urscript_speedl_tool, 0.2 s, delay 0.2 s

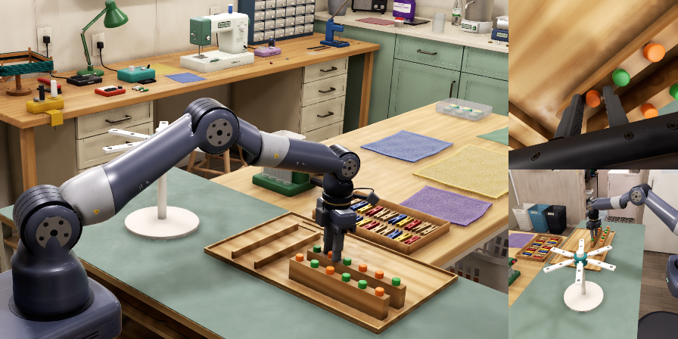R 212 799 1611, -1 100 0, 39 1 -92, 30. Base. Camera 869, 1 35 94, 100 -4 0

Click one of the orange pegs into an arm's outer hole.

speedl(in_tool([0.001, 0.002, 0.000, 0.00, 0.00, 0.00]), a=5)
rq_move(222)
set_base([0.000, 0.000, 0.00])
